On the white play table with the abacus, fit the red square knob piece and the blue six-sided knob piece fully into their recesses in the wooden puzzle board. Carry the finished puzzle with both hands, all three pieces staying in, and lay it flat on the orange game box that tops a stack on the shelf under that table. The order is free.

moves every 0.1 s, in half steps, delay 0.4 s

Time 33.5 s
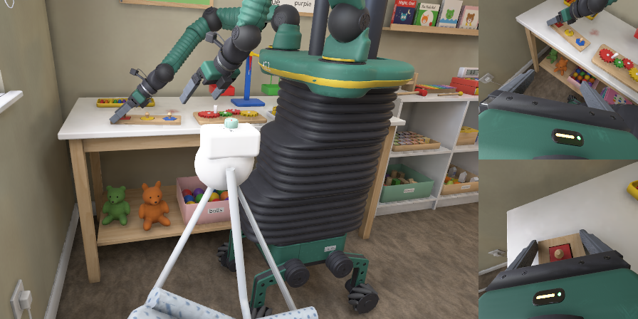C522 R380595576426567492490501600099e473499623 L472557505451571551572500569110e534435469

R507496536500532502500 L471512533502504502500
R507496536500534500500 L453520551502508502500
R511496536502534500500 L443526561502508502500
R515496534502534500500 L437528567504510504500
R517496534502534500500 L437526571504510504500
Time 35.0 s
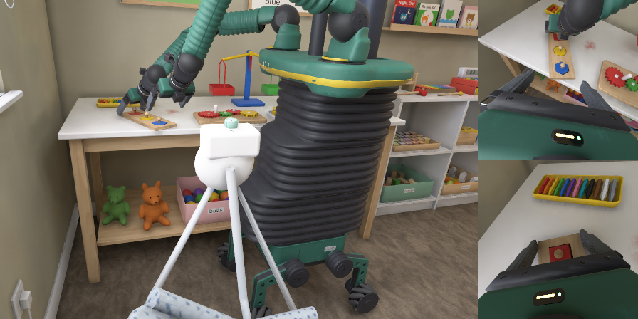C522 R389596603448567553572501570099e470505613 L435575544459565564584499554110e505466480

R512496506 L488508518
L498500506
hold
hold
hold
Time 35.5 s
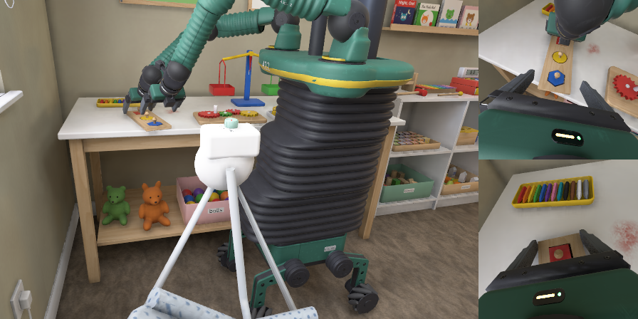C522 R394596607459567562584501554099e469507610 L428581554459565565585500553110e500475488

L498522504
L494544508502498500500
L494554508
L496546506500498502500
L500538504e494538514
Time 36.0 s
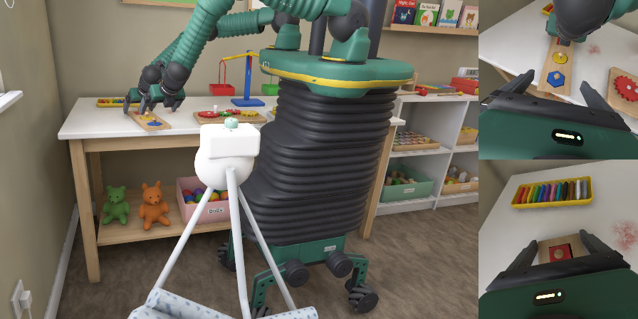C522 R394596607459567563584500554099e469507610 L428582555459564564584500554110e500477488

L502530502e496530514
L502516500e498520504
Le500508500
hold
L504496498500500500460
